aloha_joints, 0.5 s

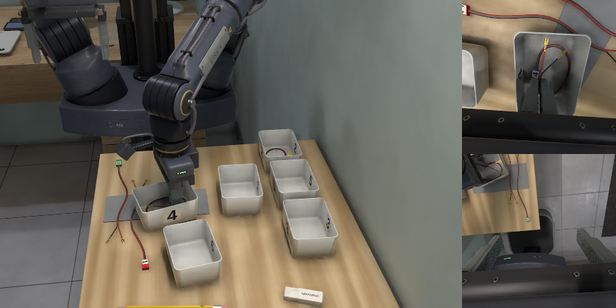R joints -24 19 4 80 -19 91 29, 436 -120 292, 0 0 -100, 0 -100 0, 110. L joints -12 56 12 70 -32 66 -41, 567 51 36, -1 0 -100, -97 -24 1, 3. Torso joints 444. Camera 1345 49 659, -82 11 -55, 13 99 1
[-0.201, 0.978, 0.206, 1.223, -0.558, 1.143, -0.711, 0.02, -0.420, 0.328, 0.061, 1.393, -0.329, 1.588, 0.502, 1.00, 0.444]

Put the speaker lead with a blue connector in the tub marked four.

[-0.189, 0.981, 0.214, 1.241, -0.568, 1.116, -0.749, 0.05, -0.420, 0.328, 0.061, 1.393, -0.329, 1.588, 0.502, 1.00, 0.444]
